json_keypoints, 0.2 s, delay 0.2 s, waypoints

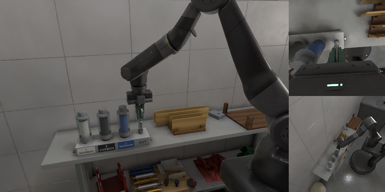R 436 375 137, 1 0 -100, 3 -100 0, 8. Base. Camera -279 491 500, 92 -18 -34, -20 -98 -3
{"arm": {"points": [435.1, 375.2, 257.1, 435.7, 389.1, 137.1, 436.4, 361.0, 137.2]}, "base": [0.0, 0.0, 0.000]}

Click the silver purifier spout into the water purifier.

{"arm": {"points": [434.4, 375.1, 244.2, 435.7, 385.2, 124.2, 436.2, 365.2, 124.2]}, "base": [0.0, -0.4, 0.000]}
